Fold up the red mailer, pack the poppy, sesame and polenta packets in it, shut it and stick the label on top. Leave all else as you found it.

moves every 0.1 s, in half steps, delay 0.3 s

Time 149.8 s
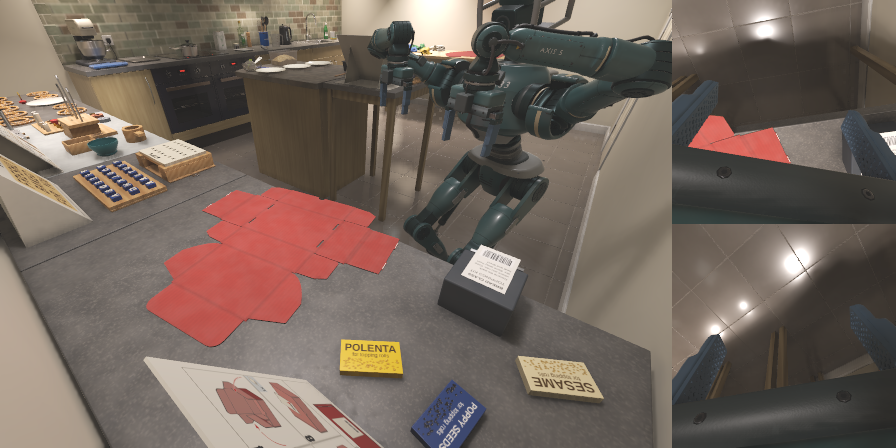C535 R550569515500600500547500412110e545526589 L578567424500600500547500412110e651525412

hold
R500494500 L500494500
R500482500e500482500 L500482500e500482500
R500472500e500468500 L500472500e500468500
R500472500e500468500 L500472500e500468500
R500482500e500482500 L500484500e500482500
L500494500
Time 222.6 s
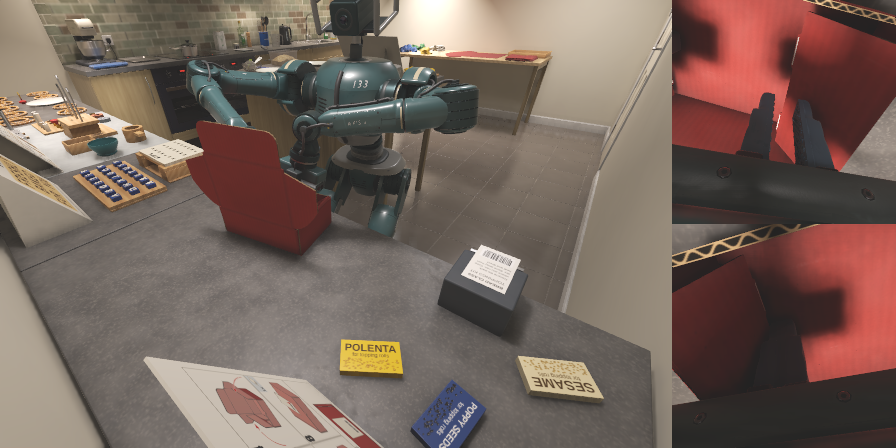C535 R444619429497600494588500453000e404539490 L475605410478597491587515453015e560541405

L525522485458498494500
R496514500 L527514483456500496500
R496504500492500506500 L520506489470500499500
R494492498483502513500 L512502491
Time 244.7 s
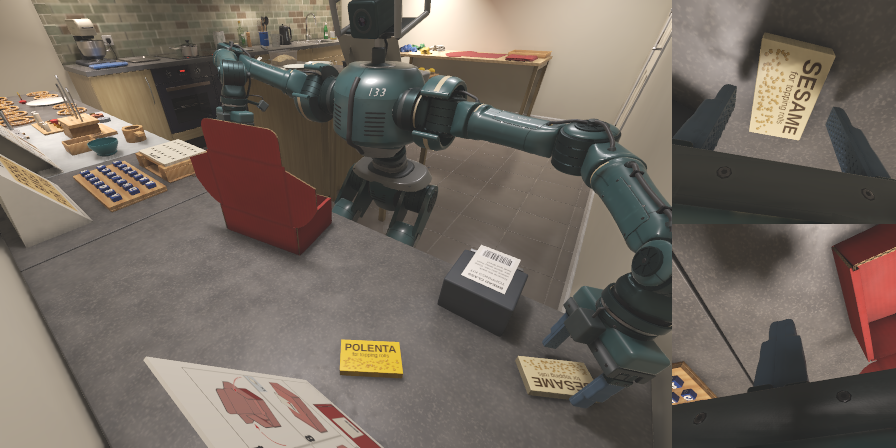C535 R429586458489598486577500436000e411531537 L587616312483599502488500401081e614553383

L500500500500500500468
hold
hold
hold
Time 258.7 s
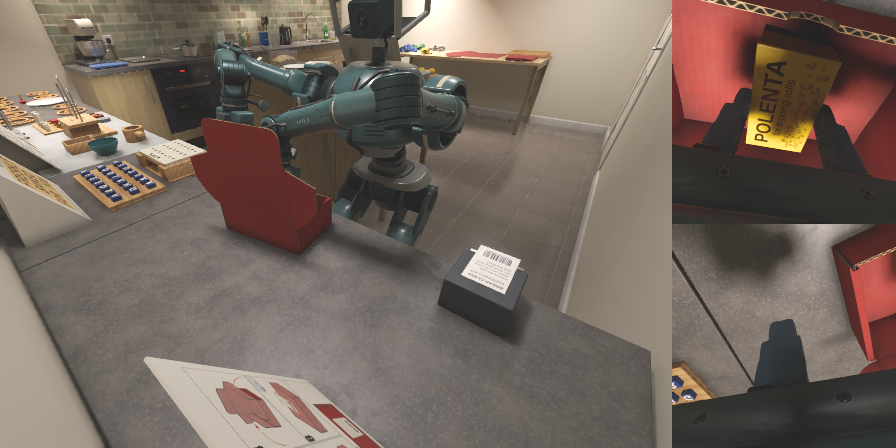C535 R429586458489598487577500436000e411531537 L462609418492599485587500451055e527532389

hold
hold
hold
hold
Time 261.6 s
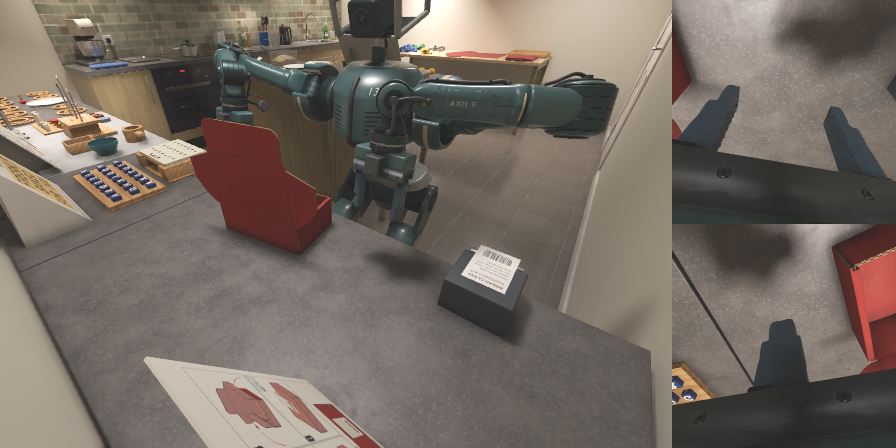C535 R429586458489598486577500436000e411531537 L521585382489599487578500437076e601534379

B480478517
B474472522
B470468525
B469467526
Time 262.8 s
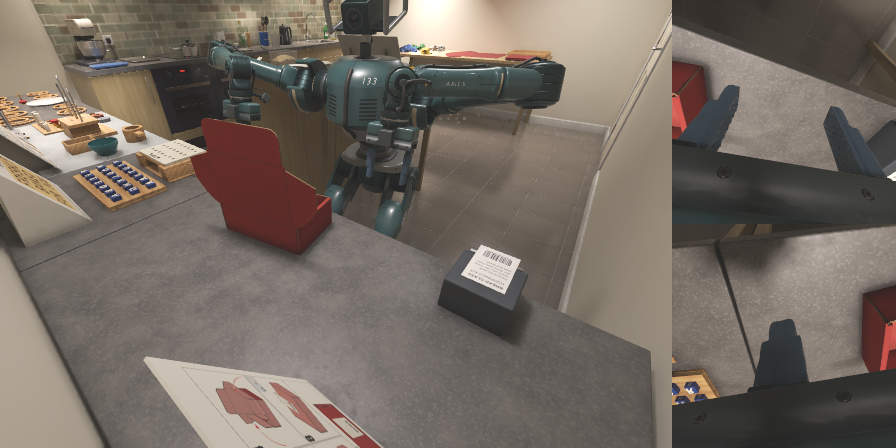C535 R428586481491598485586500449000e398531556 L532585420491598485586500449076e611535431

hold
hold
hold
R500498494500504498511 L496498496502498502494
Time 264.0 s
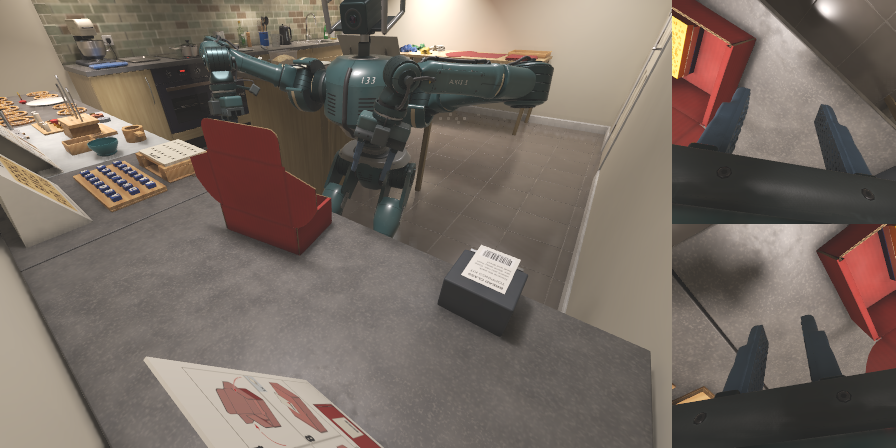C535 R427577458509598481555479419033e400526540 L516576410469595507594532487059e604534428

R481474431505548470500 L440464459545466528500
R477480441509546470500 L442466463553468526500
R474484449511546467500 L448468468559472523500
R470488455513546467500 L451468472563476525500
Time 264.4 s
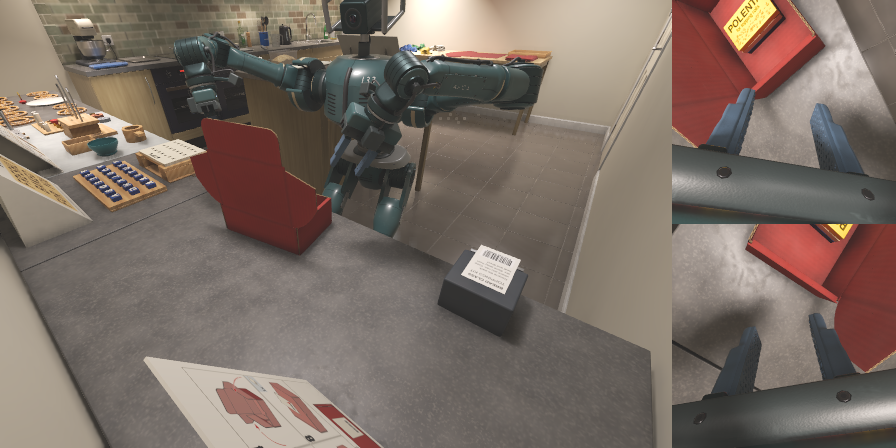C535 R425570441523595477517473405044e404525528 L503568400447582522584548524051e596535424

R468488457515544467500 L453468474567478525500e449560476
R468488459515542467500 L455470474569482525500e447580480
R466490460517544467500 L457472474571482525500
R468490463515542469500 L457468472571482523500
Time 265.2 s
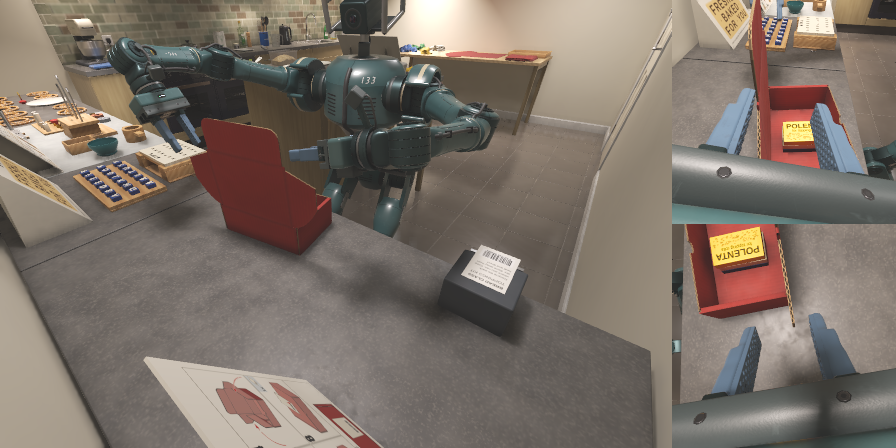C535 R413565423549583473451500413044e412532508 L483554388416517552554514583051e574558418

hold
hold
hold
hold
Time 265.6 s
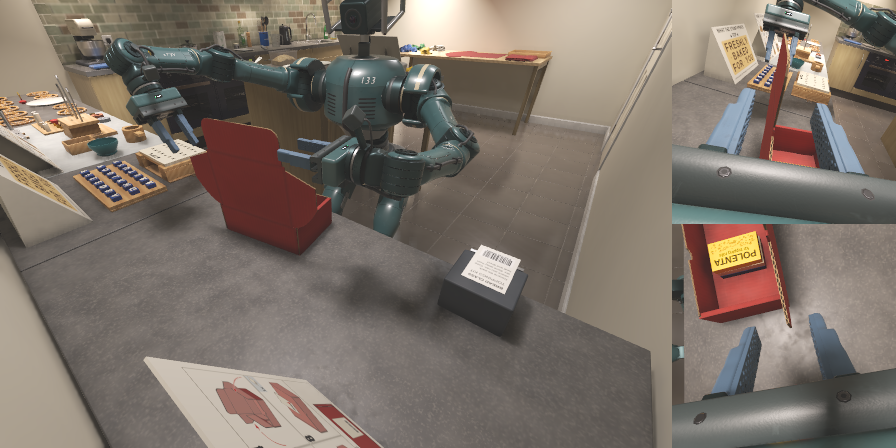C535 R413565423549583473451500413044e412532508 L480552385413500549549499587051e570567418

R510522494 L485500513500500500494
R521544487500498500496 L469500523500498500489e492522504
R527556485 L461500528e486526505
R525550487500498500500 L465500526e484522505
R516532493 L479498517e492512504
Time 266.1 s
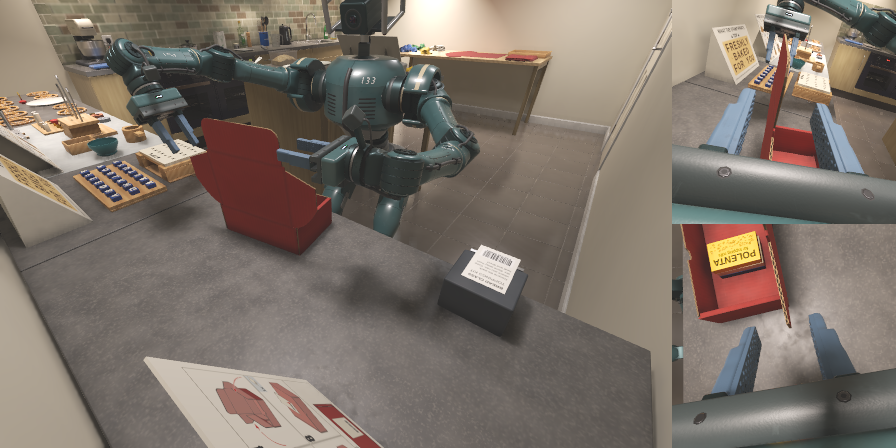C535 R414568422549583473451500413043e411533507 L478552387413500549549500587042e569569419

L494500506500498500500e498508500
hold
R500500500500500500460 L500500500500500500460
hold
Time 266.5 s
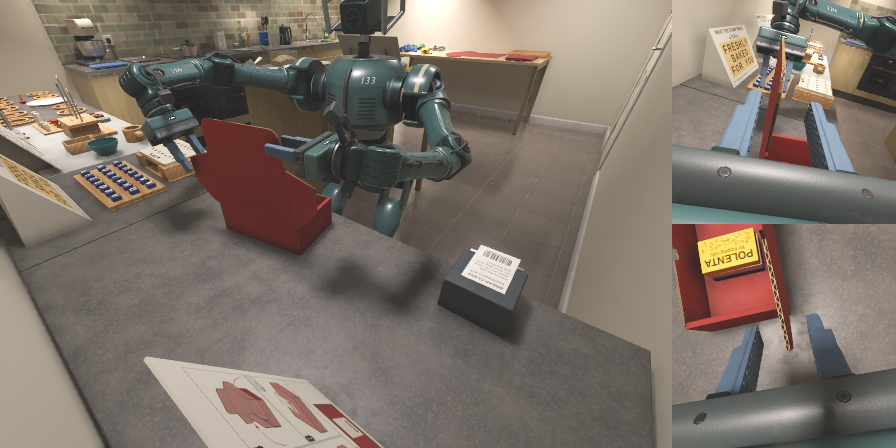C535 R418577420549583474452500412040e411536507 L472552391412500548548500588040e568572419

hold
hold
hold
hold
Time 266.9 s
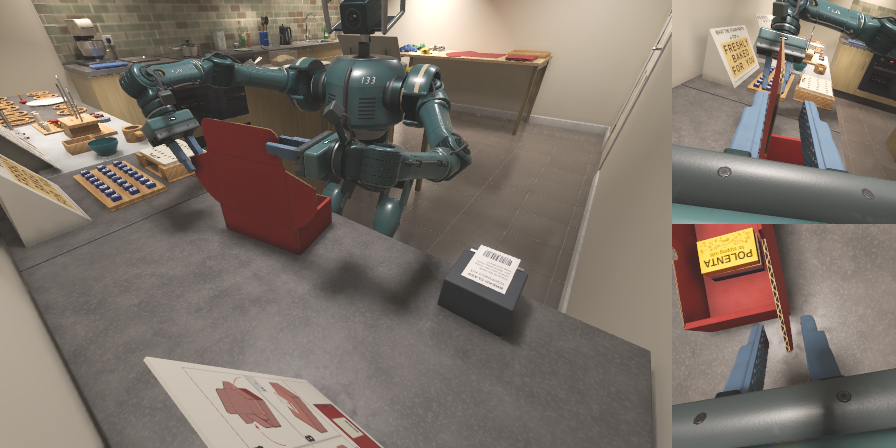C535 R418577420549583474452500412021e411536507 L472552391412500548548500588020e567572420

L500500500
hold
hold
L504502508475500513500
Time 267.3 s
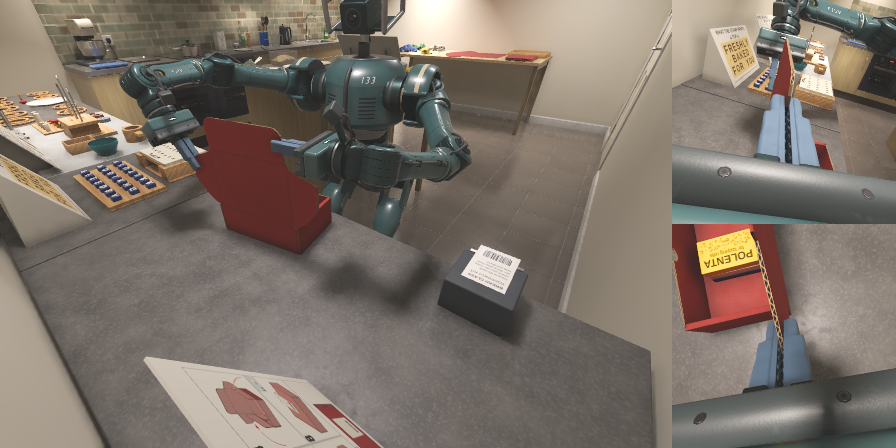C535 R418576420549583474453500412002e411536507 L472552391412500548548500588002e567572420

L509504518449500528500
L511508522437500533500
L511510520438500535500
L511512518438502535500e512524507
L511516516438502535500e512522507
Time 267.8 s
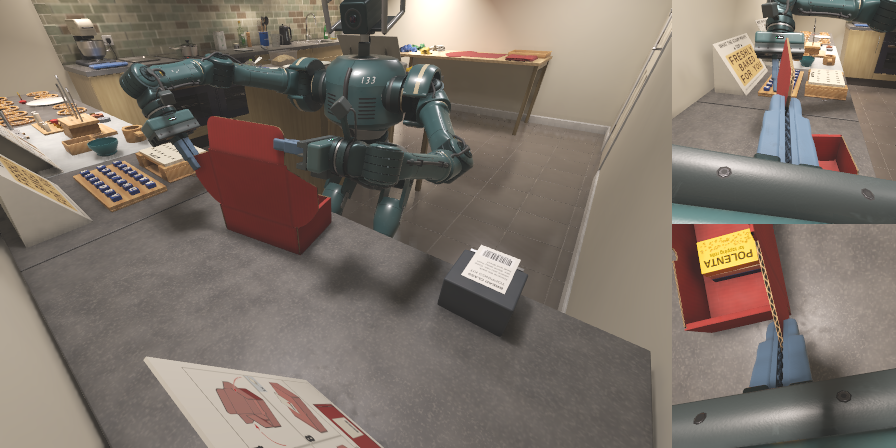C535 R418576420549583473453500412002e411536507 L473552394412500547545533583002e570576420

L509518514438500535500
L509520512438500535500
L506520510438502535500
L506522508438502535500
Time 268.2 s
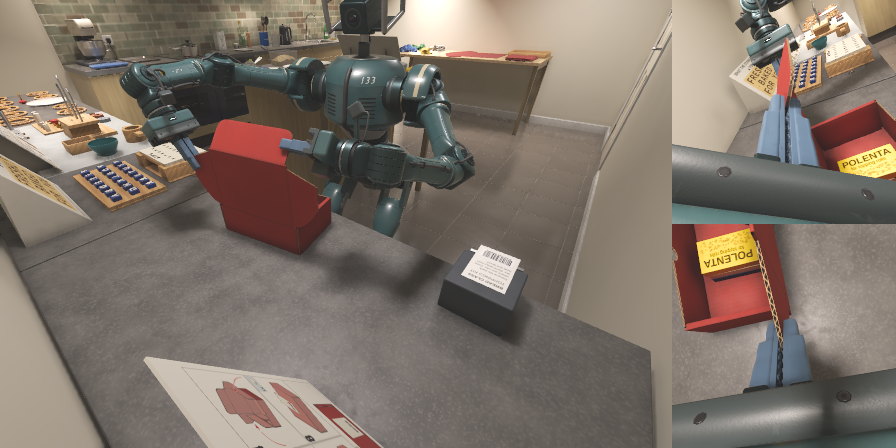C535 R418576420549583473452500412002e411536507 L475555398412500547531575558002e573581422

L504522506438500535500
L502522502438500535500
L500522500438500535500e494516506
L500522498438500535500
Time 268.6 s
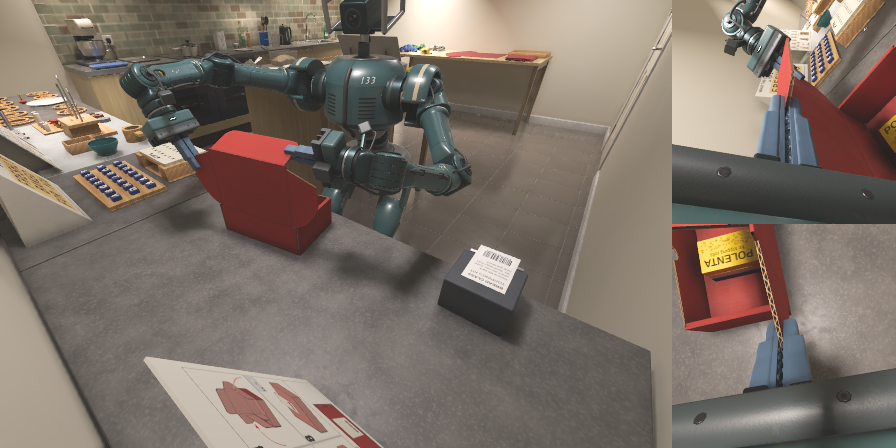C535 R418576420549583474453500412002e411536507 L476559399412500547512597522002e573586424

L498520496438500535500
L496520492438500535500
L496518490438500535500
L493516488436500537500
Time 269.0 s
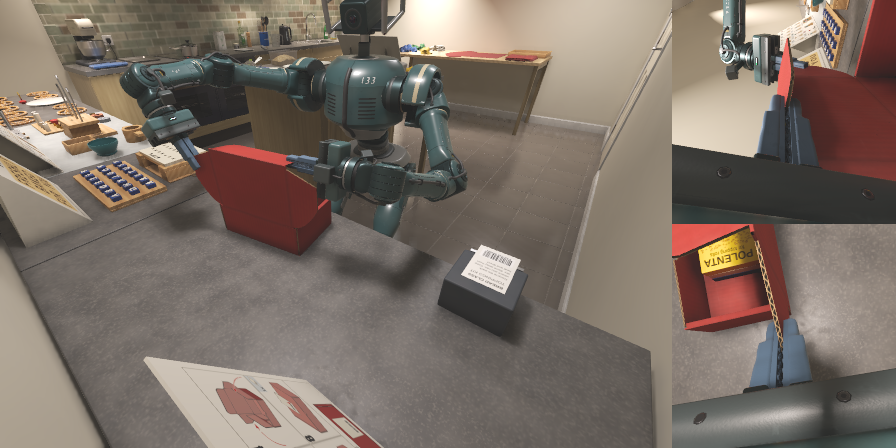C535 R418576420549583473452500412002e411536507 L476565399412501547485595471002e571591426

L493514486436500537500
L493512486443500533500
L500500496484500511500
L506490510529500487500e516498497
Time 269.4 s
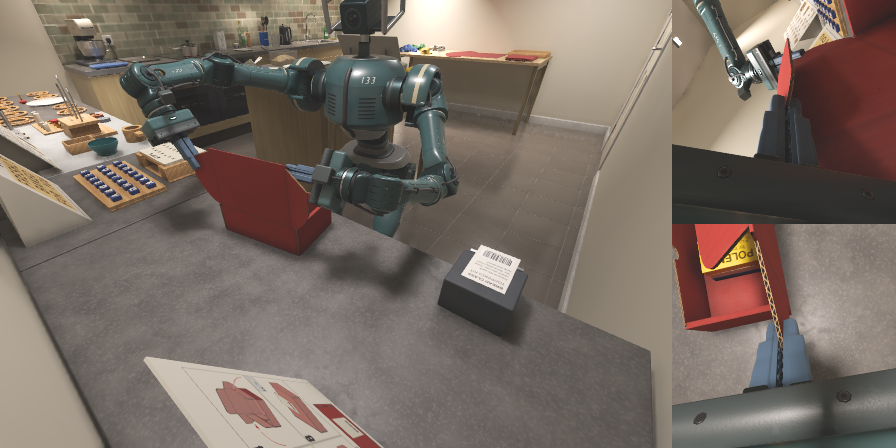C535 R418576420549583473452499412002e411536507 L475569397412501548465566434002e566593427

L509482514553500476500e526496497
L509480514559502473500
L507478512559502473500
R498500500500500500500 L506478510557500473500
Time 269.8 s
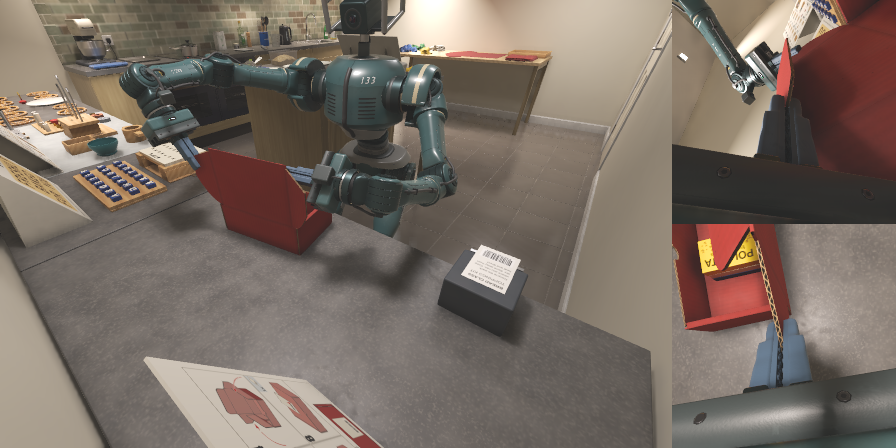C535 R418576420549583474453500412002e411536507 L475569397412502547467569436002e567592427

L504478508557500471500
L504478504557500471500
L502478502555500473500
L502480500551500476500
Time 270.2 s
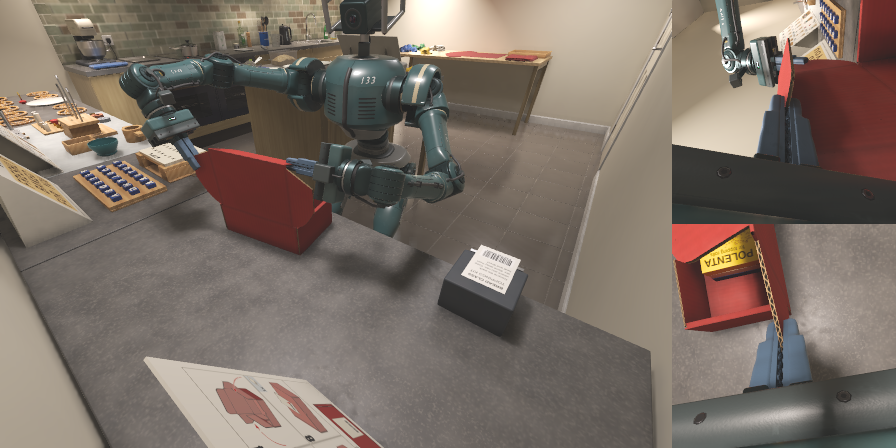C535 R418576420549583473453500412002e411536507 L476564399412501547489597477002e571590426

L502486500533500484500
hold
hold
hold
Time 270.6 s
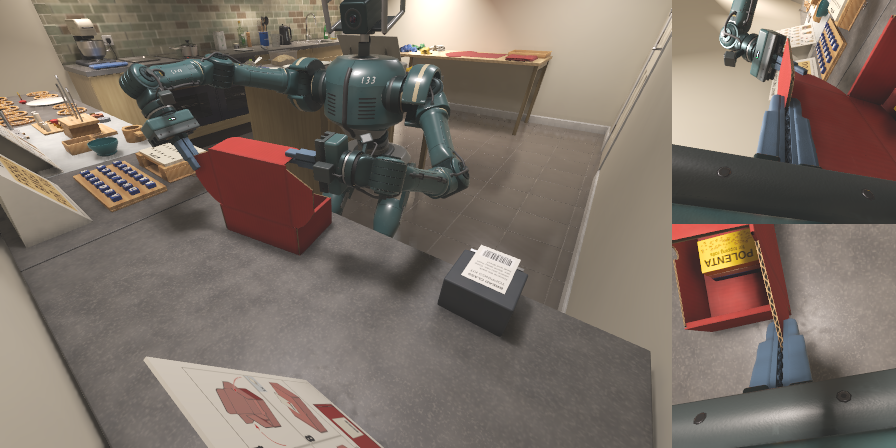C535 R418576420549583474453500412002e411536507 L476560400412501547506599510002e572588425

L502500500500502502523
hold
hold
hold
hold
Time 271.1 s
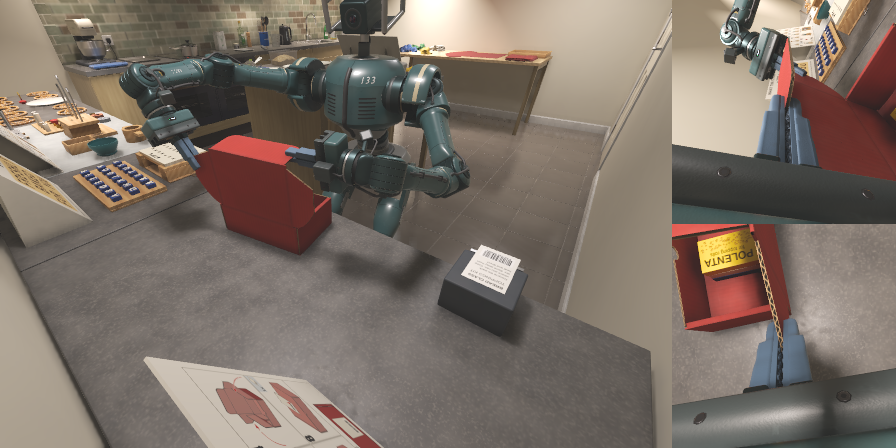C535 R418576420549583474453500412002e411536507 L476560400412500547507599513003e573588425

hold
L520500489494500500506
L555500471484502501500e528480491
L567498467470506499500
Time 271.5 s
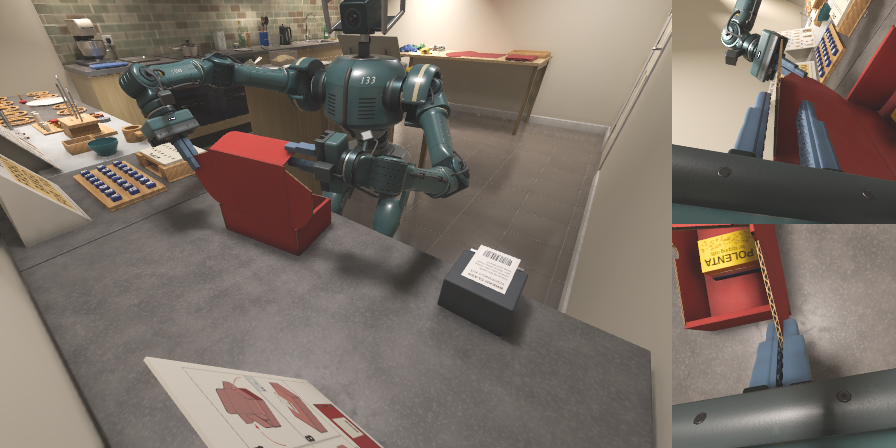C535 R418576420549583474452500412002e411536507 L476560400412500548507599513025e572588425

L547496478456512500500
L526496489446514498504
L520496491444514499500
L522496491444514501500
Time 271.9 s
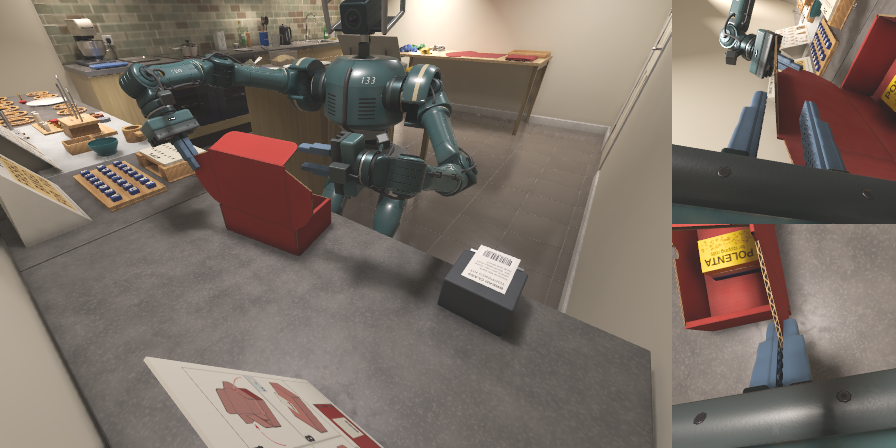C535 R418576420549583474452500412002e411536507 L487560395414508550507600496031e576582422

L522496489442514501500
L520498489442514499504
L517498487444516499500
L513500485446518498500
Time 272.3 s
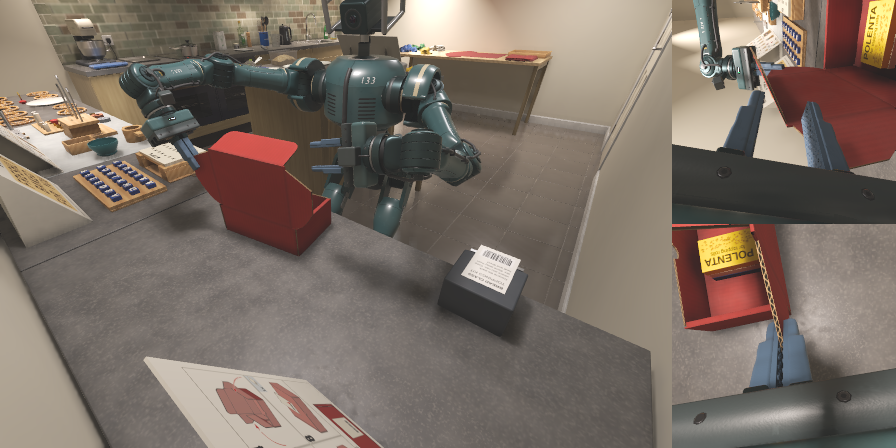C535 R418576420549583474452500412002e411536507 L491559393418526552504592460035e575576420

L507504484448522498500
L503510482448528496503
L499514480450530496500
L495516480452532494500
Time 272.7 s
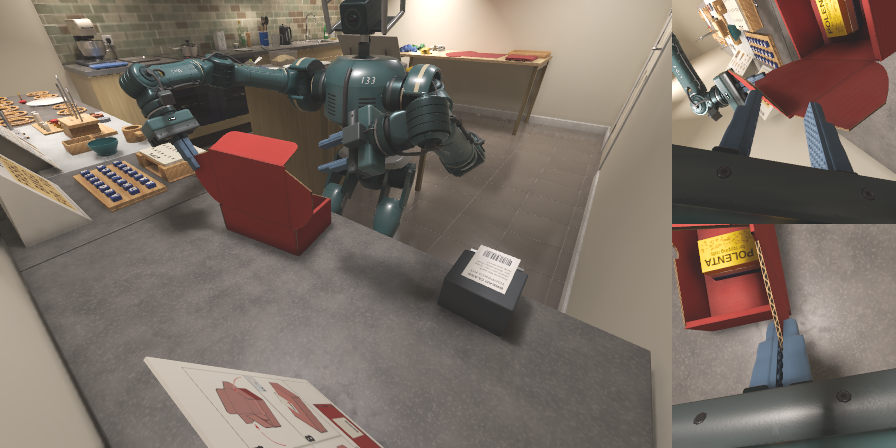C535 R418576420549583474452500412002e411536507 L495559390424547545498567426039e574569419

L495516478454534494500
L493516476454536494503
L493518476454534492500
L487526483458530494500
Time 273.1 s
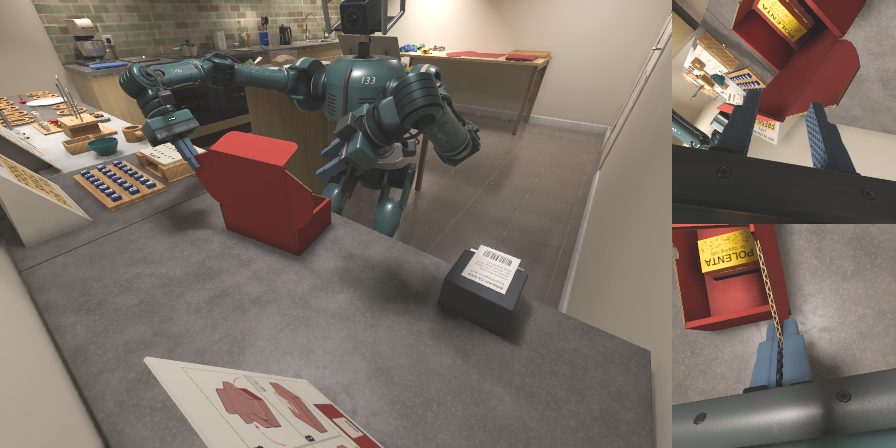C535 R418576420549583474453500412002e411536507 L495562385437567539477532408042e567559418

L480538493468524495500e488498499
L472548501482514497495e496514502
L470550511
L477540513498500500460
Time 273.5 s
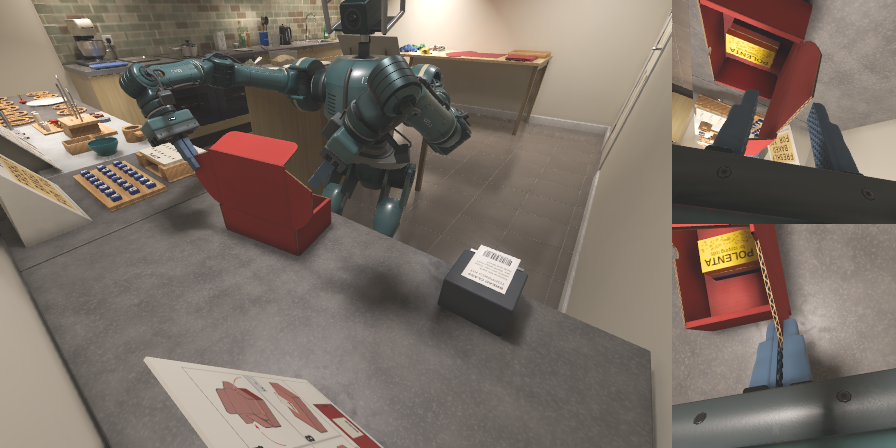C535 R418576420549583474452500412002e411536507 L492567381449581529456505410045e562556418

L488518507
hold
hold
hold
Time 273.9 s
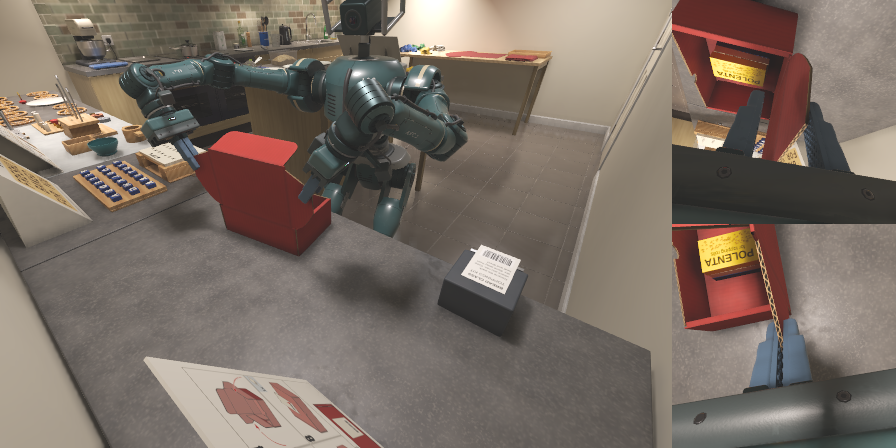C535 R418576420549583474453500412002e411536507 L487576383451583527452500412027e562560418

hold
L500500500
hold
hold
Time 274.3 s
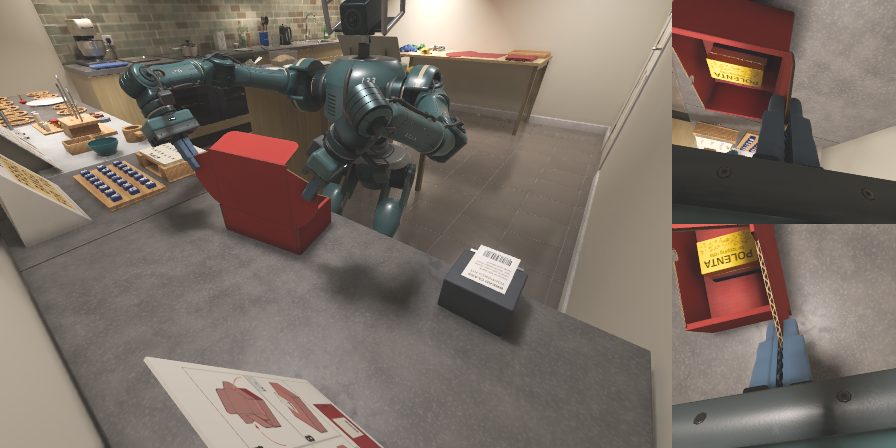C535 R418576420549583474453500412002e411536507 L487576383451583527453500412003e562560418

hold
hold
L500500498
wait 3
R504500504500520500500e484480535 L502500506500478500500
R508500510498542500500 L505500512500458500500
R513500513498550500500 L505500518500450500500
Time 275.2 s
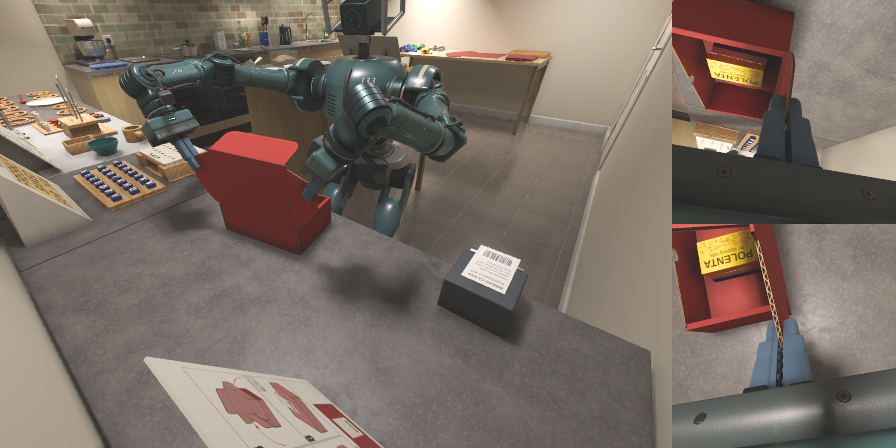C535 R418576420549583474452500412002e411536507 L487576383451583527452500412002e561560418

R513500511500550498500 L501500518500450500500
R514498507500550498500 L499500518502452500500
R514498507500550500500 L499500518502452500500
R516498505500550500500 L495500516502450500500
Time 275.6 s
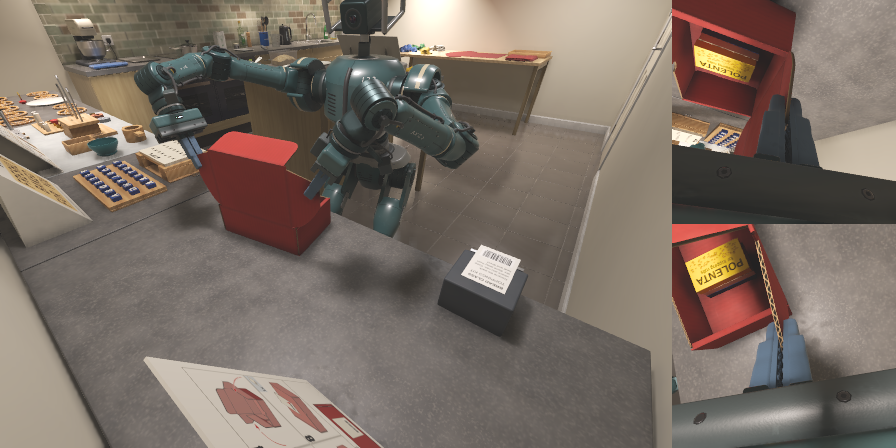C535 R420577422539583460429499429002e405530520 L488576385445583511480500402002e573566418

R516498503500550500500 L493500516502450500500
R518498499500550500500 L491500516502450500500
R518498497500550500500e520464499 L489500515502450500500
R518498497500550500500e518476493 L487500515502452500500
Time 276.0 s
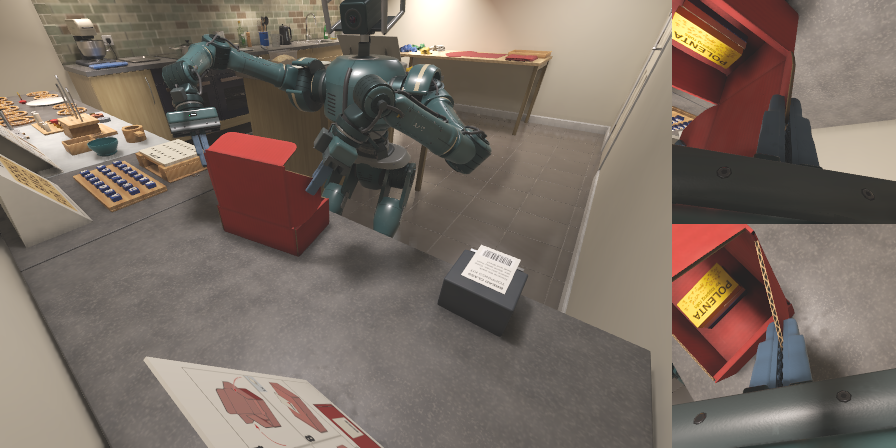C535 R423577423524583450410500456002e405524526 L487576388444583493513500401002e577568419

R518498495500550500500e519480485 L487500515500452500500
R520498493500550500500e523482475 L485500513500450500500
R520498489500550500500e523488467 L482500511502450500500
R517498487500550500500e526492461 L480500509502452498500
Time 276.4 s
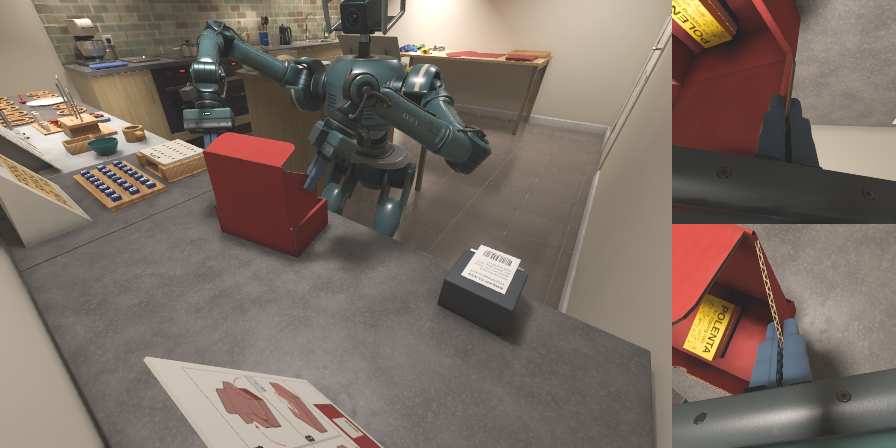C535 R426577424504583444400500493002e409516526 L485576391451583473548500412002e576568419

R517498487498550500500 L480500507502452498500
R517498485498548500500 L478502507500450500500
R515498487496546502500 L480502507498454502500
R514506501484530507500e521492481 L493510514488472509500
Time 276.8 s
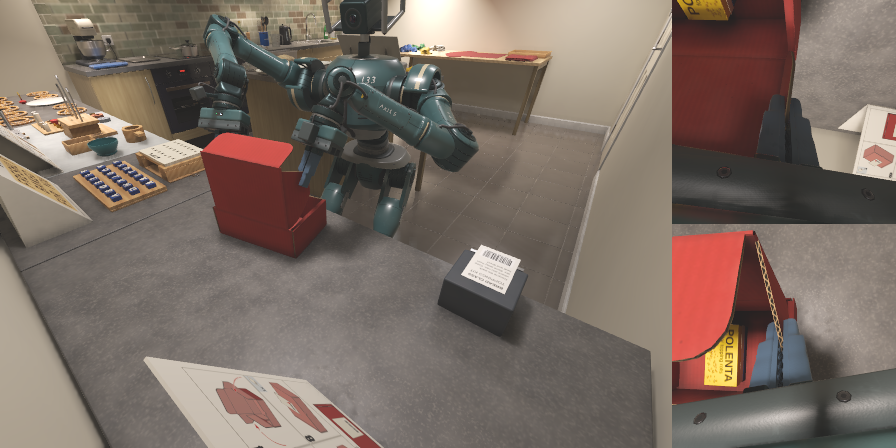C535 R431577422481583448406500535002e417512517 L481576394467583455580500440002e564565418

R513514515473510515500e486510507 L507516522475492513500
R515520523467500518500e474520511 L513520525469500515500
R513522521467500518500e482516505 L513522523469500517500
R511524520469498519500 L511526522469500517500
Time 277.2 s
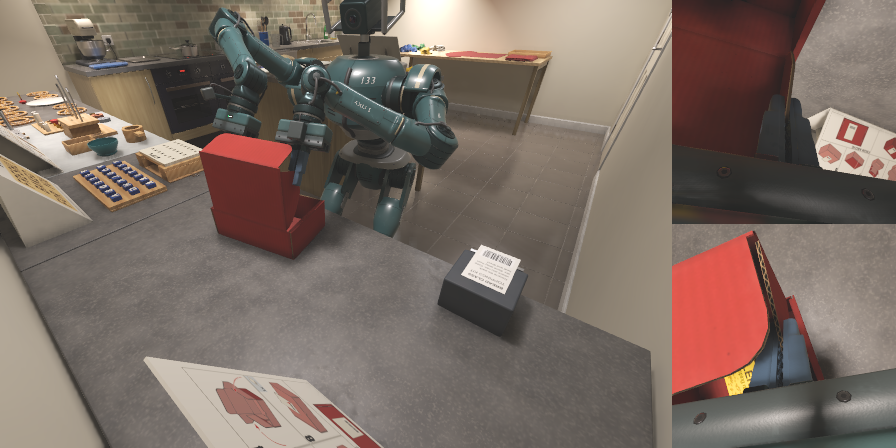C535 R434578421464578449419501558002e421510513 L479577396476578442593501464002e560567419

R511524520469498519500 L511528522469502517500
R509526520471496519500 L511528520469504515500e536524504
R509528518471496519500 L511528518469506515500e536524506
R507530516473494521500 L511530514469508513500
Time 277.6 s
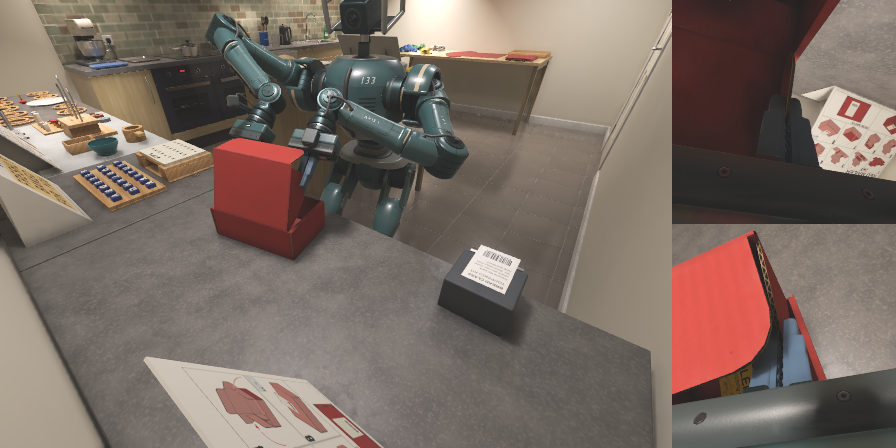C535 R437582426455557431418504557002e418514513 L482582401468557425593504463002e568574420

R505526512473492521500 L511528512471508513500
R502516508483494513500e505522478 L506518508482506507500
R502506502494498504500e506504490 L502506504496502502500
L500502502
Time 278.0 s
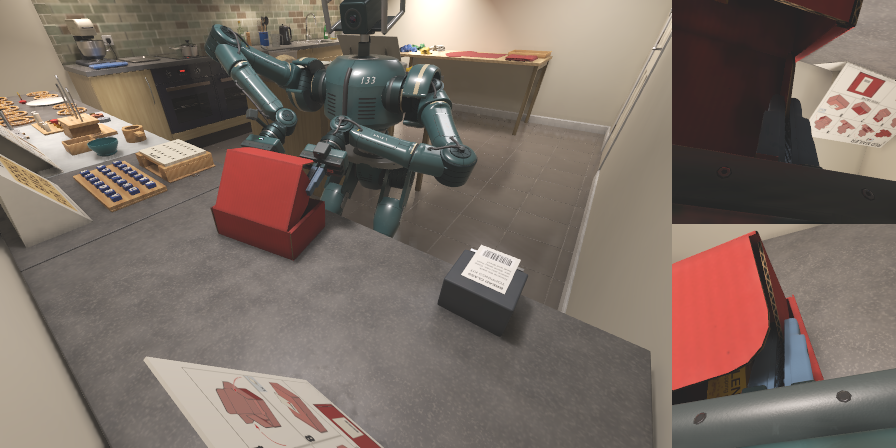C535 R438588430451534419415504553004e417523506 L484587404459533415591503458002e575580422

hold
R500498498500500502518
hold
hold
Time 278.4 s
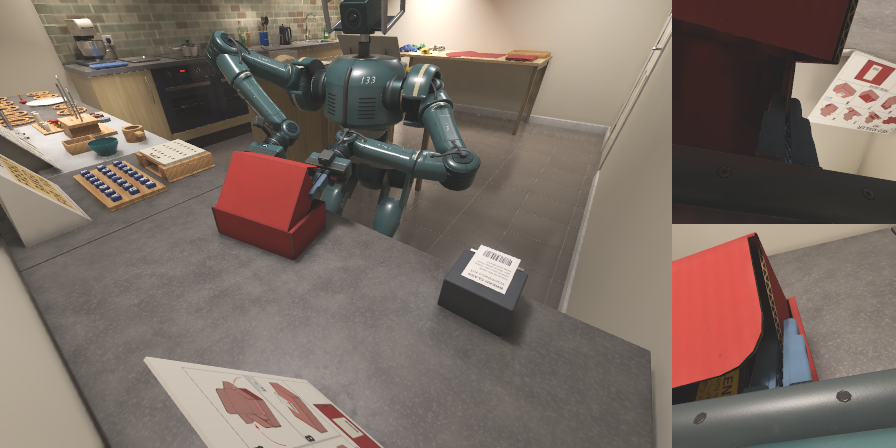C535 R438590430452528417414504551002e418523505 L485589405458527413590503457002e576581422

hold
R502498506
R514486541504496500500
R515472575510492500491e482462553
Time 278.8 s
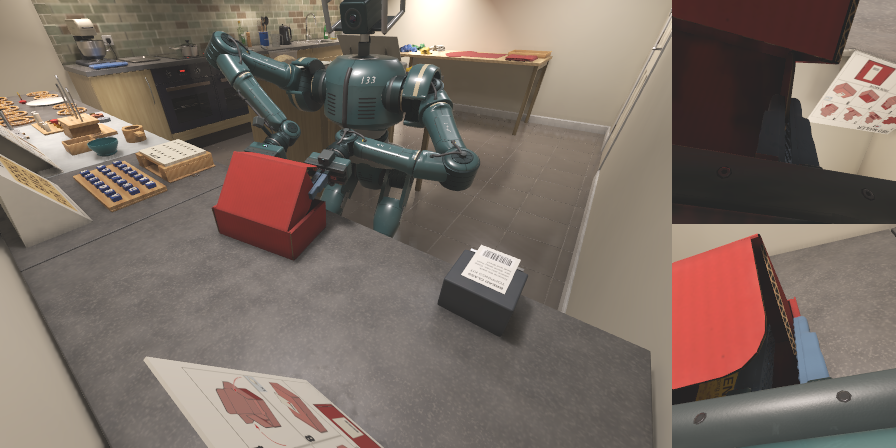C535 R438590430452527417414503551020e418523505 L484589405458527414590503457002e576581422

R475470571526494491500e455456608
R432478541543496480493e429480653
R430480505549494472500e438506635
R451480476546494466500e464518578
